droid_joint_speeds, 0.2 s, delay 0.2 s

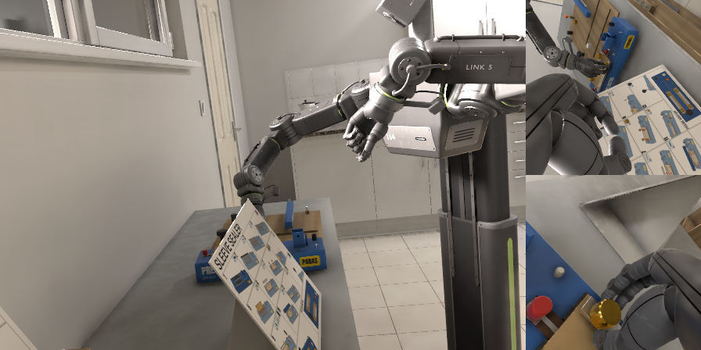R joints 65 57 -90 95 100 -41 -46, 488 -207 84, 0 -2 -100, 33 94 -2, 24, tips 9 21 104, 20 58 105, 5 58 105, -8 34 51, -18 33 46. L joints 123 76 -111 113 122 -64 -92, 471 269 368, 57 -2 -82, 34 92 21, 0, tips 15 -31 91, 16 -48 92, 6 -37 62, -8 -34 56, -18 -33 50. Torso joints 792. Base. Camera 1009 1031 535, -40 -90 -18, -90 42 -13

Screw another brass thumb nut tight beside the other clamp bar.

[0.11, -0.21, -0.09, -0.30, 0.11, -0.46, -0.68, 0.94, 0.000, -0.006, 0.000, 0.000, 0.013, 0.000, 0.001, -0.007, 0.000, 0.000, 0.000, 0.000, 0.000, 0.000, 0.000, 0.00, 0.01, 0.00, 0.02, -0.01, 0.00, 0.01, 1.00, 0.000, 0.000, 0.000, 0.000, 0.000, 0.000, 0.000, 0.000, 0.000, 0.000, 0.000, 0.000, 0.000, 0.000, 0.000, 0.002, 0.000, 0.000, 0.00]
